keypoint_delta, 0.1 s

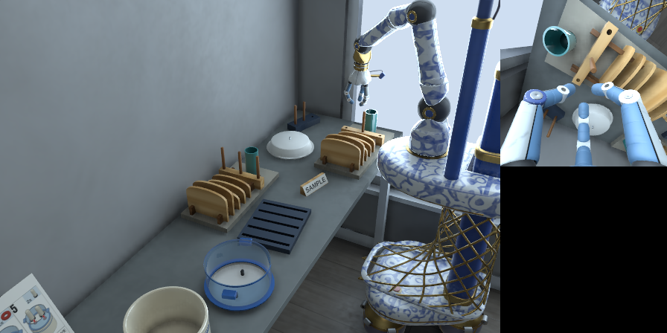R 414 925 1947, -1 100 5, -53 4 -85, 30, tips 0 -23 147, 20 11 146, -20 12 146. Base. Camera 1133, -3 54 84, 100 5 0

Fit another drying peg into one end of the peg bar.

R454498528502500503498500495t500501500i500500500m500500500 B500500500
